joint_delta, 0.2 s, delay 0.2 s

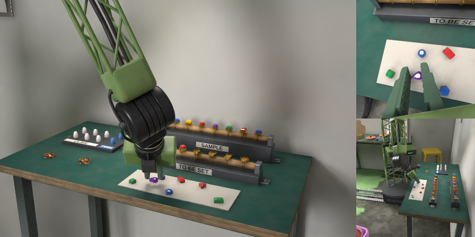R joints 10 47 109 57 42 38, 833 7 24, 7 56 -82, 99 -13 0, 20. Torso joints 581. Camera 816 -831 432, 8 95 -30, 100 -9 0

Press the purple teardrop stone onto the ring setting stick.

R479470527573407594480
